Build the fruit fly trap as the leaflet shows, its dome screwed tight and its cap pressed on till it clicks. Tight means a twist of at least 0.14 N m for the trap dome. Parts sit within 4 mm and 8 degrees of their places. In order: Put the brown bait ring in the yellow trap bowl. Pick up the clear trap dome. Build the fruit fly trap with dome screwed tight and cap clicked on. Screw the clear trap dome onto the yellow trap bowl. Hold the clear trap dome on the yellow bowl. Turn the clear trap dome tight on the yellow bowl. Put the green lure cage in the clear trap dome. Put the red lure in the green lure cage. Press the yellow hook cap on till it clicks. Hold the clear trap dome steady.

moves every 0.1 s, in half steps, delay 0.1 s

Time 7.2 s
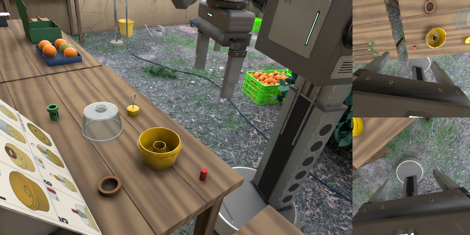C534 R539561468500600500470500595110e517477524 L524545356500600500470500595110e586467346

hold
B502500504
B507500515
B513500530
L498502496 B521501546
R494506501 L496504499 B530502566
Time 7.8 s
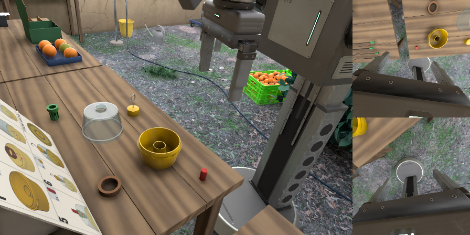C534 R538559461499600500464499593110e509478517 L531543348499600500464500593110e588467343

B535502576
R454522499 L453524500 B534502571
B534502572
B531502573
B529502572
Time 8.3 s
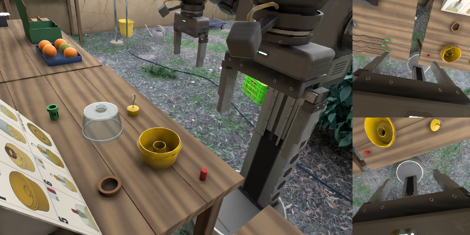C534 R517563421503600500438501579110e485477471 L543546310503600500438502578110e611467325

B526502565
B522502555
L509488536 B517502542
R487502525 B511502525
R471506507 L466504511 B506501511
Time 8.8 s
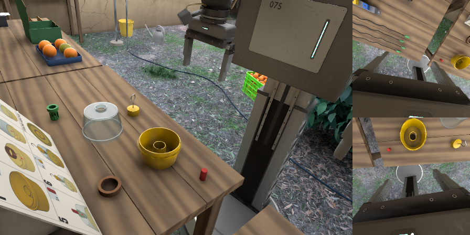C534 R527560404498600499426499567110e476476440 L572543300498600499426499567110e629466320

R467510481 L461516481
hold
hold
hold
hold
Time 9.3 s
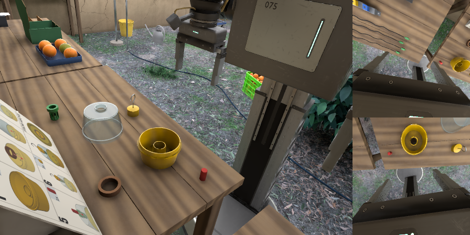C534 R523561400500600501426499567110e475477438 L568545296500600500426500567110e625467319

hold
hold
hold
L504504493
hold
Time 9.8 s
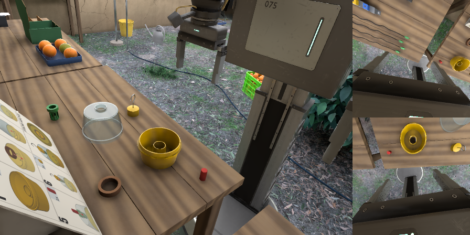C534 R523561401500600500426500567110e476477438 L567545296500600500426500567110e625467319

B500500500
R491506498500504500500e502496501
R481516485500508500468e503492503
R473528473500514500500e506490502
R465536467500520500500e503498497 L503502497
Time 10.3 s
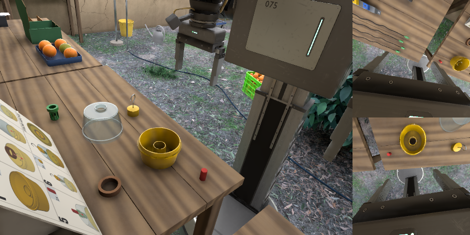C534 R519565398500600500431500572089e476476438 L567545296500600500426500567110e625467319

R453546459500526500500e493522486
R443554453500530500500e484544479
R435562447500534500500e483554476
R434564441499536502500
R437564441499536502500
